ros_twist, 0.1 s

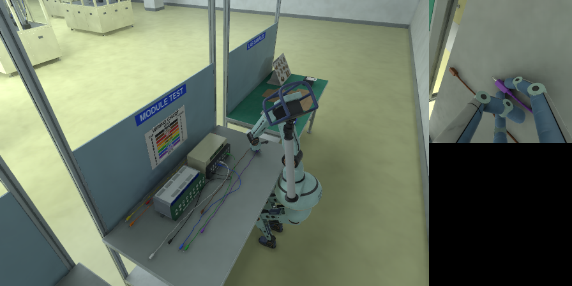R 274 -147 21, 0 -53 -85, -2 85 -53, 26, tips 0 28 103, 15 8 146, -15 8 146. Base. Camera -255 1433 1350, 41 -68 -61, -86 -50 -1

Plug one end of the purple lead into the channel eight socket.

twist: {linear: {x: 0.000, y: 0.000, z: 0.000}, angular: {x: 0.00, y: 0.00, z: 0.00}}
gripper: {position: 0.026}
thumb: {thumb_x: 0.000, thumb_y: 0.000, thumb_z: 0.000}
index: {index_x: 0.000, index_y: 0.000, index_z: 0.000}
middle: {middle_x: 0.000, middle_y: 0.000, middle_z: 0.000}
cmd_vel: {linear: {x: 0.000, y: 0.000}, angular: {z: 0.00}}
